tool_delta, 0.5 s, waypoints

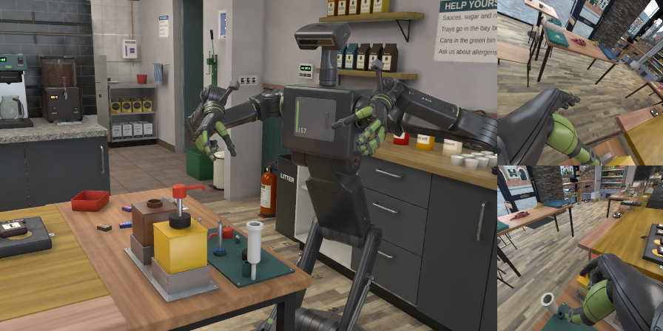R -66 284 1258, 47 78 -41, -65 -1 -76, 43, tips 15 7 124, 15 87 125, 6 43 74, -10 40 66, -21 39 59. L 253 200 1148, -86 45 -25, -37 -21 91, 96, tips 15 12 123, 21 -106 124, 4 -106 125, -13 -107 122, -28 -104 102. Base. Camera 613, 1 24 97, 100 -2 0

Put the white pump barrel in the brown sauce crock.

R491511651500500500497t500502500i500498500m500500501r500500501l500500501 L500500500500500500500 B500500500
